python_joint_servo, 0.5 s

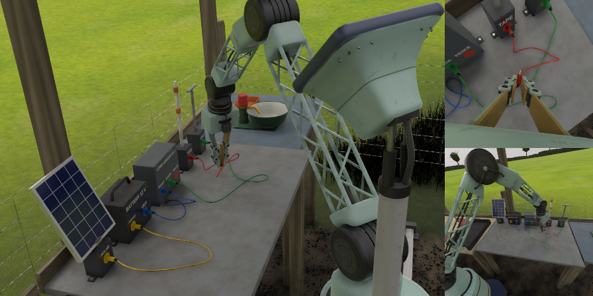R joints 44 37 97 -2 34 0, 641 -607 913, 13 -15 -98, -69 -73 2, 12. Torso joints 26. Base. Camera -27 1077 1858, 32 -84 -44, -94 -33 -7
arm.servo_j([0.775, 0.651, 1.700, -0.032, 0.596, 0.006])
arm.gripper.move(0.012)
torso.move(0.026)
base.move(0.000, 0.000, 0.000)

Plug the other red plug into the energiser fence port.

arm.servo_j([0.689, 0.715, 1.613, 0.176, 0.662, -0.735])
arm.gripper.move(0.000)
